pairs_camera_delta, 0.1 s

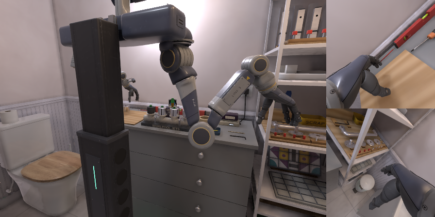R 425 49 633, 0 97 24, 100 0 2, 96, tips 15 -12 123, 21 106 124, 4 106 125, -13 107 122, -28 104 102. L -249 -72 1393, 1 97 23, -51 20 -83, 77, tips 15 -1 125, 24 -93 126, 7 -92 126, -10 -40 66, -21 -39 59. Base. Camera 388, -1 -97 -24

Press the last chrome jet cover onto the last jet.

R: position x=+0 y=+0 z=+0 | L: position x=-33 y=+5 z=+41 rotation rx=+0.5 ry=-5.9 rz=-1.0 grip=-1 thumb thumb_x=+0 thumb_y=+0 thumb_z=+0 index index_x=+0 index_y=+0 index_z=+0 middle middle_x=+0 middle_y=+0 middle_z=+0 ring ring_x=+0 ring_y=+0 ring_z=+0 little little_x=+1 little_y=+0 little_z=+0 | base forward=+0 left=+0 turn_left=+0.0
